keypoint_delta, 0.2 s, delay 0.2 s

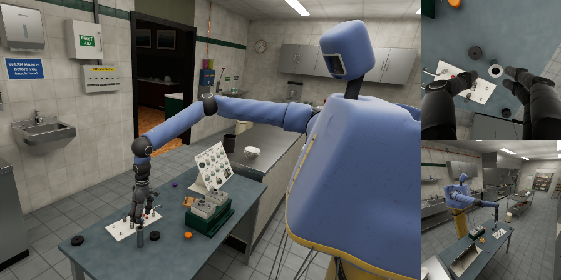R -265 744 922, 0 100 0, -30 0 -95, 53, tips 0 -38 176, 15 37 178, -15 37 178. Base. Camera 921, 3 34 94, 100 -8 0

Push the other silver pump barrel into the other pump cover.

R489516491498500497501501505t500500500i500500500m500500500 B500500500
